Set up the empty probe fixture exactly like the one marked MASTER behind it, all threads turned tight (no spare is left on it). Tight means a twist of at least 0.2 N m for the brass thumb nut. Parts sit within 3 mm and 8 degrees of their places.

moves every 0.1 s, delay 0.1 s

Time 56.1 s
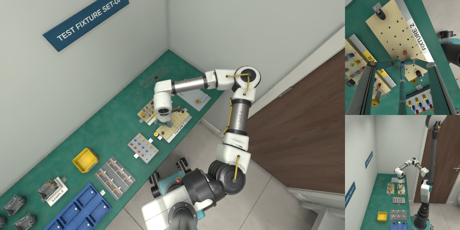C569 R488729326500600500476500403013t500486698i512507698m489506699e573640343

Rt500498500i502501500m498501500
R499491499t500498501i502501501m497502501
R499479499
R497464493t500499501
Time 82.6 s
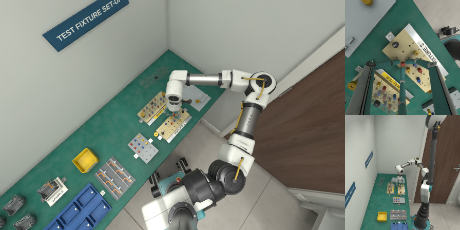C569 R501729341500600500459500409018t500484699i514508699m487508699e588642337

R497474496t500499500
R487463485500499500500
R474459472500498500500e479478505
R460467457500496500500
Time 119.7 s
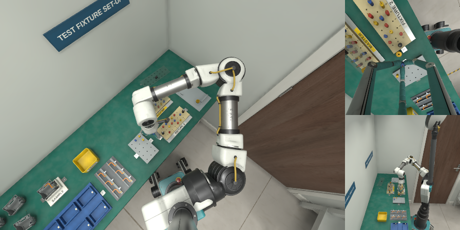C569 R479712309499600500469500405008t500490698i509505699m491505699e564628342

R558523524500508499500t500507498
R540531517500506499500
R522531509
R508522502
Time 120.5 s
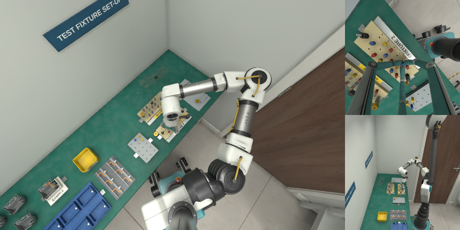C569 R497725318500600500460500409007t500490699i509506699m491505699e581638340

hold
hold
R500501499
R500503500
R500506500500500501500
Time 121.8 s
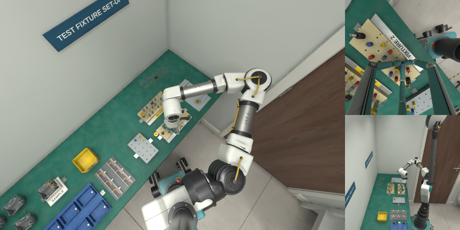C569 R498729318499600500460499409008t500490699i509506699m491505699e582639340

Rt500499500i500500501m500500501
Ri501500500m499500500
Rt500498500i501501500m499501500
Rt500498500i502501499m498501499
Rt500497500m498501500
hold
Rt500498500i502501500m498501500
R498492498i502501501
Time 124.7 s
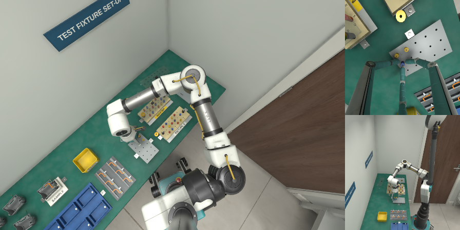C569 R444729301500600500476500403016t500485700i513507699m487507700e520635341

Rt500507498i491495497m509495497
R500498498t500501500i498499500m501499500
R500490498t500501500
R502480500t500502499i497498499m504498499
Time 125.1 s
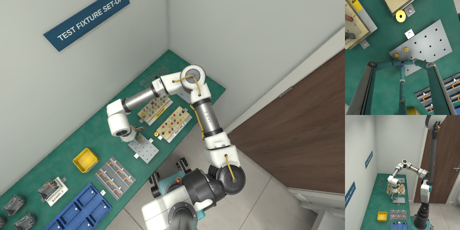C569 R444729301500600500476500403010t500488700i510506699m490506700e520635341

R513468506500501500500t500507497i491495496m510494496
R527462513500502500500t500506498i492495497m509495496
R547466523500503500500i494496498m507496497
R564477530500504500500i493496497m507496497
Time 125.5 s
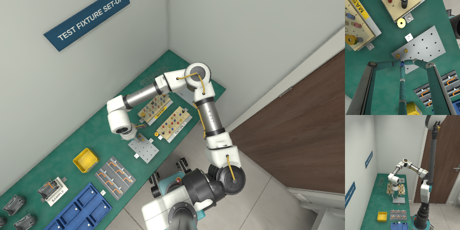C569 R449719304500600500474500403008t500489699i509505699m492505699e531629343

R574488536500505500500
R578494537500506500500
R578496537500506499500e593507493
R577498537500506499500e593508485
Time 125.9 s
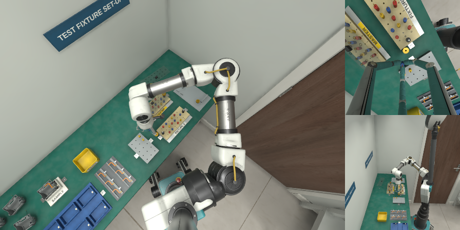C569 R473715316499600500469499405008t500489699i509505699m492505699e561631343

R577498537500506499500
R576499537501506499500m508495497
R575503536501505499500
R570510533501504499500
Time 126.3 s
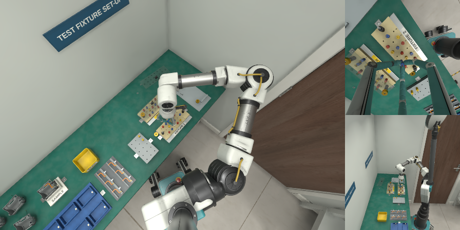C569 R499715329499600500462499407008t500489699i509505699m492505699e591636335

R550522523500503499500
R527530512
R508524504e506510497
R500513500e502502499
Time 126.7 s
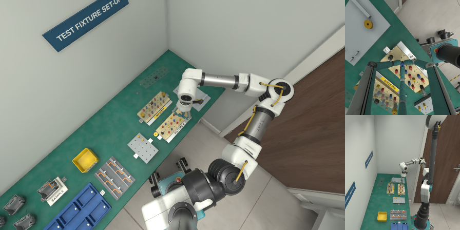C569 R514722337499600500459499409008t500489699i509505699m492505699e602643329

hold
hold
hold
hold
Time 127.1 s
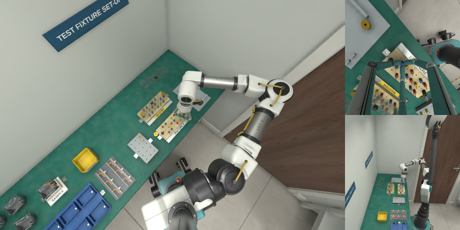C569 R514725337499600500459500409008t500489699i509505699m492505699e602642329

R499500499
R499501500
R499504500
R499506499
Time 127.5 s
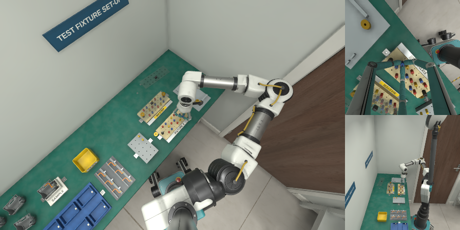C569 R514725337499600500459500409008t500489699i509505699m492505699e602642329

R500509499
R500510498
hold
R500503499
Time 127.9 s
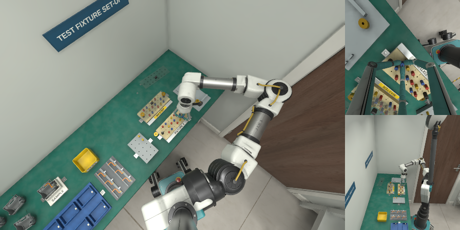C569 R514729337500600500459500409008t500489699i509505699m492505699e602644330

hold
hold
Rt500503500i496498499m504498499
Rt500499500i500499500m500499500
Ri501500500m499500500
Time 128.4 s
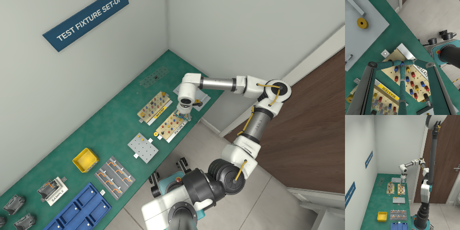C569 R514729338499600500459500409010t500488699i510506699m490506699e602644330

Rt500498500i501501500m499501500
Rt500498500i502501500m498501500
Rt500497500i502501500m498501500
Rt500498500i502501500m498501500
Ri502501500m497502500
Rt500499500i502501500
hold
R499493498
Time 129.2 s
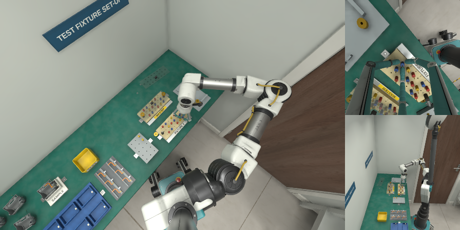C569 R514729337499600500459500409018t500484699i514508699m486508700e602644329

R499482498
R497466502
R494452509500501499500
R485455524500503500500
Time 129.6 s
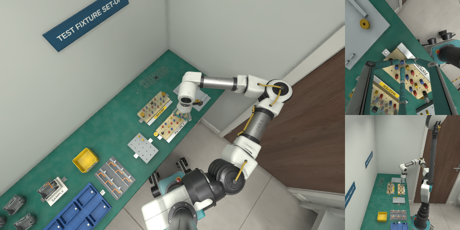C569 R514720338499600500459500409019t500484699i514508699m486508700e602641329

R474472542500506499500e473486515
R465491557500509500500e462490521
R460503565500510499500e455494524
R459507567501512500500e451500524
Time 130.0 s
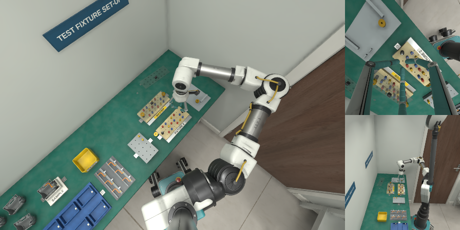C569 R506714352500600499453500412019t500484699i514508699m486508700e590637335

R460508567501512500500e449501522
R460508567501513500500
R460509567501513500500
R460509568501513500500
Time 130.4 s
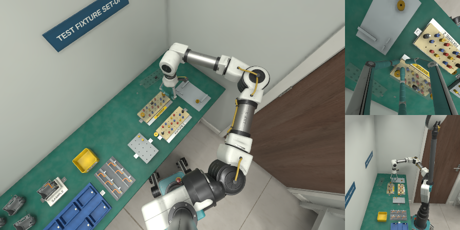C569 R492716375501600499441499420019t500484699i514508699m486508700e571637343

R460509568502513500500
R461508565502512500500
R463507561502511500500
R467506555502509500500
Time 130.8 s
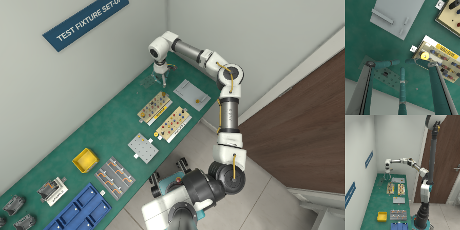C569 R479720398501600498430499429019t500484699i514508699m486508700e548642346

R472505546502507500500
R479504534502505500500
R488502519
R495500508
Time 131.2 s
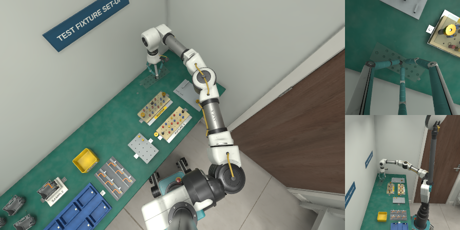C569 R471722413501600499424500435019t500484699i514508699m486508700e527648345

hold
hold
hold
hold
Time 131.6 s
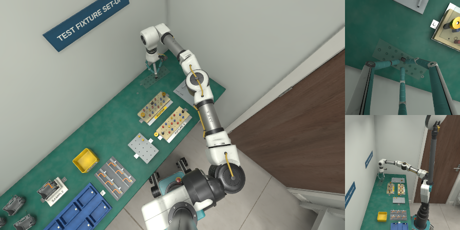C569 R470722415501600500424500435019t500484699i514508699m486508700e527648345

hold
R500498497
hold
R500497497
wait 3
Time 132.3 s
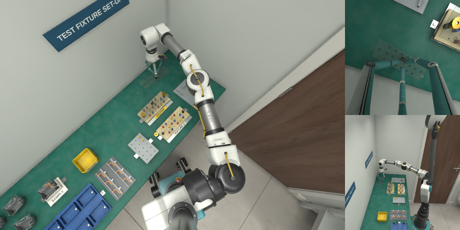C569 R470722414501600500424500435019t500484699i514508699m486508700e527648345

R501512497500500501500t500498500i501501500m499501500
R501524497t500495500i505503500m496502500
R501532497m496502500
R500528498t500497500
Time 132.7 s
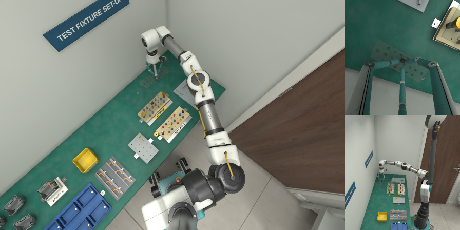C569 R470728414500600500424500435028t500480699i518510699m483510700e528651345

R500517498
R500507498
hold
hold
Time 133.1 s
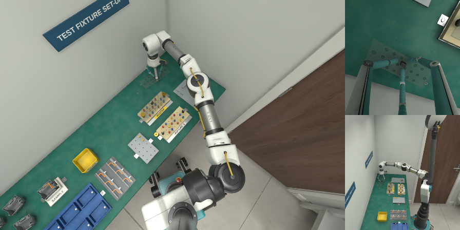C569 R470733414500600500424500435030t500479699i519511699m482510700e528653345

hold
Rt500502500i498499500m503498500
Rt500504500i496498500m505497500
Rt500504500
Rt500504500i496498500m505497500
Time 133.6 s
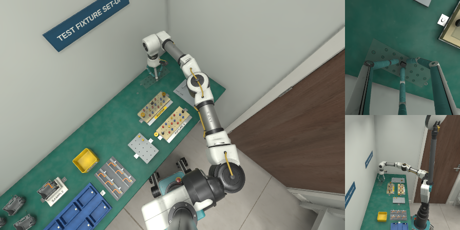C569 R470733414500600500424500435022t500482699i516509699m486508700e528653345

Rt500504500i496498500m505497500
Rt500504500i496498500m505497500
Rt500504500i496498500m501500499
Rt500504500i496498500m500500499
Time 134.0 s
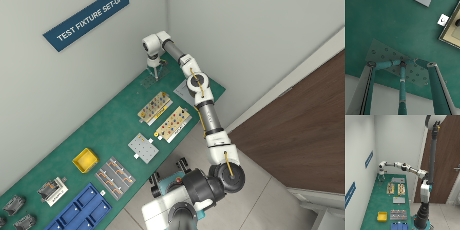C569 R470733414500600500424500435013t500488699i512507700m489506700e528653345

Rt500505500i501500500
Rt500503499i495497498m507496498
Rt500508496i487493494m515491494
Rt500509496i484491494m517491494
R500496497500499500500i485493494m515493494
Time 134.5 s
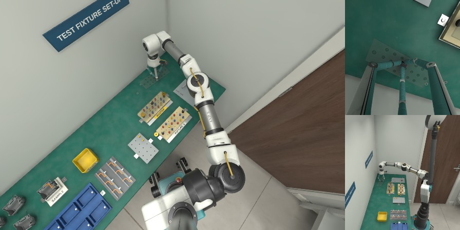C569 R470733414500600500424500435008t500490698i511505699m491504699e528653345

R500486496500497500500
R501473494500493500500i485494494
R504462487500482500500
R507457479500471500500m515494494
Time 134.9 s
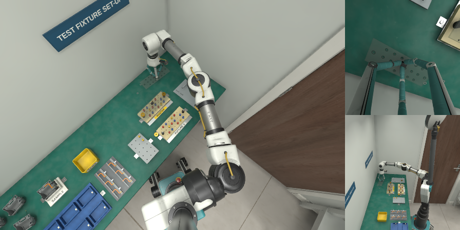C569 R470728413500600499427500432008t500491698i511505699m491504699e530649345

R510462470500463500500i484494494m516494494
R511468465500459501500t500510496i482493493m519493493
R511477461500458500500t500512496i479492492m521492492e539482500
R511482461500458500500t500512495i478491491m522491491e536487499
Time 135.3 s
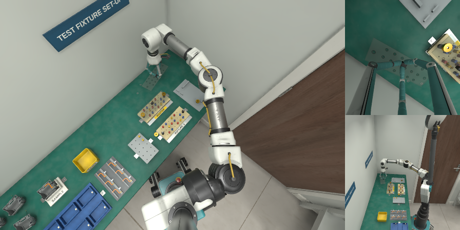C569 R473716404500600500461500408007t500492698i510506699m491505699e544641346

R511488461500459500500e533490498
R511490462499459500500t500511496
R512492463499459500500
R511493463499458500500
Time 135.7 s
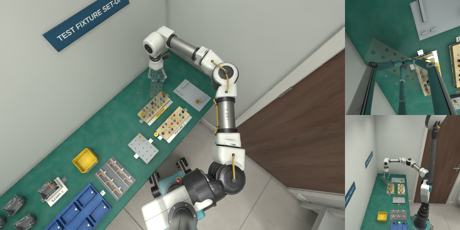C569 R477712392500600500509500400007t500492697i510506699m491505699e556638345

R511495464499458500500
R510496464500458500500
R510496464500459500500t500510496i478491491m523491490
R510496465500459500500
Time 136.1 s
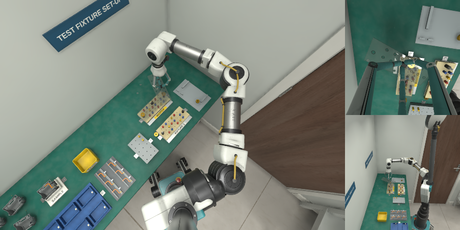C569 R481711380500600500555500416007t500492698i510506699m491505699e564637344

R511496465500459500500e520500496
R510496465499458500500e520498495
R510496464499458500500e520500495
R510496463499458500500
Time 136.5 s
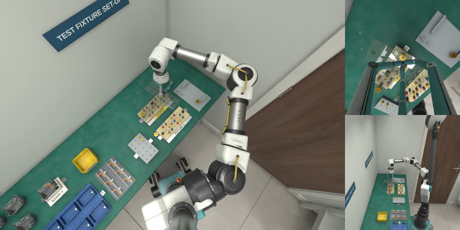C569 R484710368499600500588501452007t500492697i510506699m491505699e571637342

R511496463500459500500i477492491m524492490
R511496463500459500500
R512496462500459500500
R512496461500458499500
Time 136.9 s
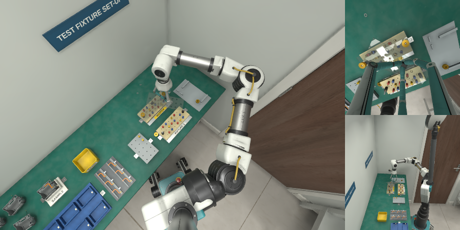C569 R488710357499600500600501498007t500493697i510506699m491505699e577638341

R512496459500458499500e516502495
R513496457500458499500t500509497m524492490e517500494
R513498455499459500500e516502494
R514501454499460500500e516504494
